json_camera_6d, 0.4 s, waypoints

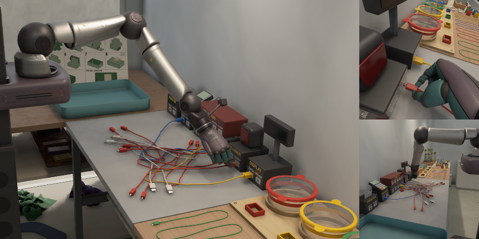R 164 148 1769, 35 80 49, 38 36 -85, 0, tips 15 36 124, 16 58 125, 7 45 63, -10 43 56, -22 42 51. Base. Camera 799, 4 -93 -36
{"arm": {"position": [0.164, 0.148, 1.769], "rotation": [0.858, -0.482, 0.178, 0.378, 0.356, -0.855], "gripper": 0.000, "thumb": [0.015, 0.036, 0.124], "index": [0.016, 0.058, 0.125], "middle": [0.007, 0.045, 0.063], "ring": [-0.010, 0.043, 0.056], "little": [-0.022, 0.042, 0.051]}, "base": [0.000, 0.000, 0.000]}

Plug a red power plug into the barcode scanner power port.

{"arm": {"position": [0.172, 0.144, 1.777], "rotation": [0.882, -0.462, 0.094, 0.303, 0.402, -0.864], "gripper": 0.000, "thumb": [0.021, 0.071, 0.106], "index": [0.023, 0.025, 0.107], "middle": [0.006, 0.045, 0.063], "ring": [-0.011, 0.043, 0.056], "little": [-0.022, 0.042, 0.051]}, "base": [0.000, 0.000, 0.000]}
